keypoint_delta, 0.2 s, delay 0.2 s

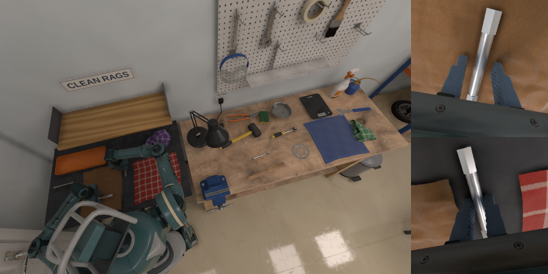R -593 1205 424, -1 100 0, 96 1 29, 15. L -706 1197 229, -1 100 -1, -24 1 97, 34. Base. Camera 1218, -4 88 47, 100 4 0

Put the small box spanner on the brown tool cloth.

R501471491506500504497500497 L461466509499500505503500497 B500500500
